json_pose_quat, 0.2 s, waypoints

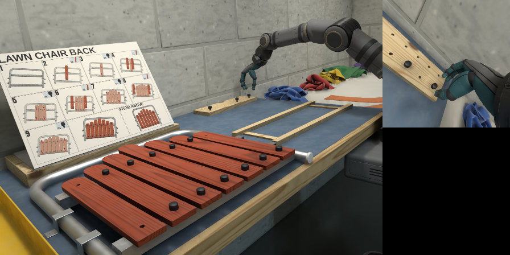R 674 -36 63, -1 0 -100, 100 -5 -1, 33, tips 13 17 105, 20 62 105, 5 63 106. Base. Camera -163 1063 289, 72 -64 -27, -68 -73 -10
{"arm": {"position": [0.674, -0.036, 0.063], "rotation": [0.003, -0.724, -0.690, 0.002], "gripper": 0.033, "thumb": [0.013, 0.017, 0.105], "index": [0.020, 0.062, 0.105], "middle": [0.005, 0.063, 0.106]}, "base": [0.000, 0.000, 0.000]}

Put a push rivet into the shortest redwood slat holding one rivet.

{"arm": {"position": [0.674, -0.036, 0.060], "rotation": [0.001, -0.724, -0.689, 0.000], "gripper": 0.034, "thumb": [0.013, 0.016, 0.105]}}
